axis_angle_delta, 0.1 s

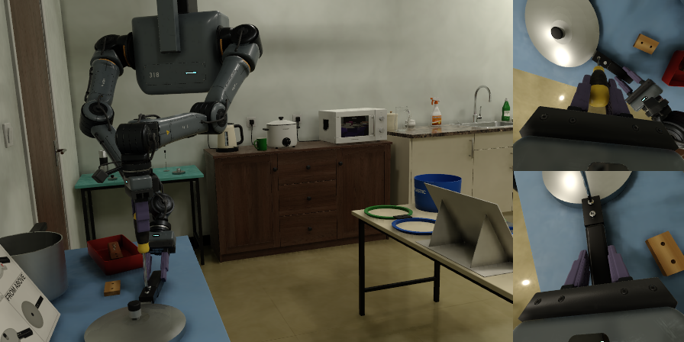R 526 75 35, 66 15 -74, 23 -97 1, 34. L 625 99 209, 1 0 -100, -80 -60 -1, 29. Base. Camera 1608 592 513, -96 -20 -17, -20 98 -4

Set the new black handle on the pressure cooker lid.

right position: 0.0 0.0 -0.1; rotation: -0.12 0.99 0.09 0.3; gripper: 0.0
left position: 0.0 0.1 -0.4; rotation: -0.04 0.07 -1.00 0.2; gripper: 0.0
base: 0.0 0.0 0.0
